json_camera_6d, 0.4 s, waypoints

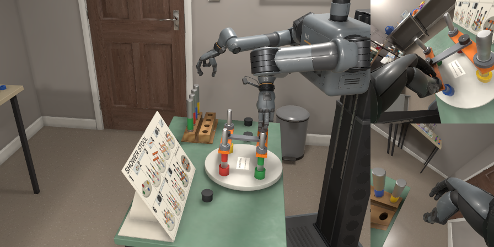R 112 -257 1973, 3 88 47, -93 -15 35, 49, tips 17 14 124, 26 79 124, 6 80 125, -13 41 67. L 318 3 1592, 2 89 46, 7 -46 88, 22, tips 18 -29 123, 25 -66 124, 6 -69 124, -13 -40 64. Base. Camera 916, -3 -89 -46
{"right": {"position": [0.112, -0.257, 1.973], "rotation": [-0.378, 0.441, -0.814, -0.925, -0.154, 0.347], "gripper": 0.049, "thumb": [0.017, 0.014, 0.124], "index": [0.026, 0.079, 0.124], "middle": [0.006, 0.080, 0.125], "ring": [-0.013, 0.041, 0.067]}, "left": {"position": [0.318, 0.003, 1.592], "rotation": [-0.997, -0.010, 0.071, 0.068, -0.462, 0.884], "gripper": 0.022, "thumb": [0.018, -0.029, 0.123], "index": [0.025, -0.066, 0.124], "middle": [0.006, -0.069, 0.124], "ring": [-0.013, -0.040, 0.064]}, "base": [0.000, 0.000, 0.000]}

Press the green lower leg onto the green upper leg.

{"right": {"position": [0.112, -0.257, 1.973], "rotation": [-0.378, 0.441, -0.814, -0.925, -0.154, 0.347], "gripper": 0.049, "thumb": [0.017, 0.014, 0.124], "index": [0.027, 0.080, 0.125], "middle": [0.006, 0.080, 0.125], "ring": [-0.013, 0.041, 0.066]}, "left": {"position": [0.318, 0.003, 1.592], "rotation": [-1.000, 0.025, 0.005, -0.007, -0.462, 0.887], "gripper": 0.045, "thumb": [0.017, -0.016, 0.124], "index": [0.026, -0.076, 0.124], "middle": [0.006, -0.077, 0.124], "ring": [-0.013, -0.040, 0.066]}, "base": [0.000, 0.000, 0.000]}
